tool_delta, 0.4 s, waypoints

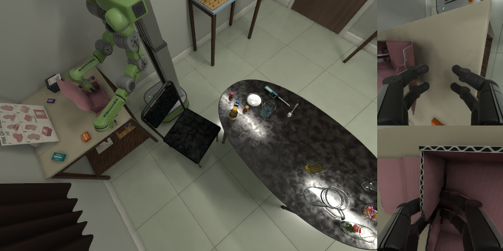R -987 1076 776, -18 97 19, 63 26 -73, 0, tips 18 -7 146, 18 5 144, -18 4 144, -18 -7 146. L -738 1035 461, -35 80 49, 46 60 -65, 40, tips 19 28 147, 18 -28 146, -18 -27 147, -18 28 147. Base. Camera 1092, -12 93 34, 99 13 0

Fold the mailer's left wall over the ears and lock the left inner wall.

R502502507499501499500t500529481i500464475m500463473r500543467 L493497515501499499501t500499500i500499500m500500500r500500500 B500500500
